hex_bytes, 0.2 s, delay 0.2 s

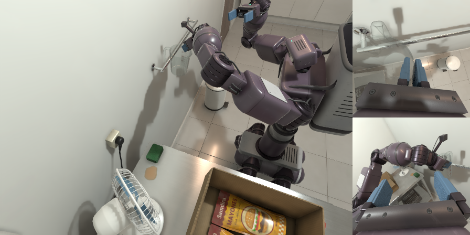R 287 492 994, -80 7 -59, -55 27 79, 94. L 24 647 985, -55 72 42, 67 9 74, 10. Camera 999, -4 80 60, 100 5 0

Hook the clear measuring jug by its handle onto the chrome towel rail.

8008007FF8008008000007138298C585F91183CFFF
